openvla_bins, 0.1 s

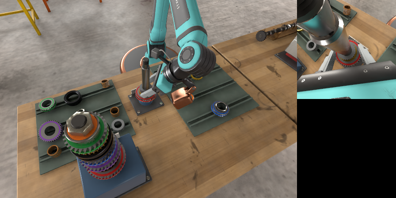R -6 -43 609, -63 30 71, 25 -79 56, 63. Camera 559, 1 -58 -82

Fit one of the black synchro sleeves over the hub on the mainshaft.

135 126 124 129 129 127 146
